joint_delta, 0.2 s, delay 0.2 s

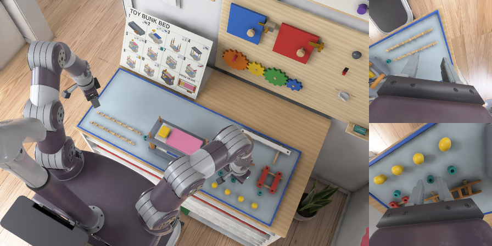R joints 26 40 37 93 0 10 -12, 372 -343 748, 0 0 -100, 26 97 0, 34. L joints 23 23 25 112 0 20 -57, 364 316 869, 0 0 -100, 55 83 0, 56. Torso joints 684. Base. Camera -105 -379 2188, 38 21 -90, 47 -88 -1

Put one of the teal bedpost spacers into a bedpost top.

R500528503479500490501500 L499500500501497499504500 B500500500
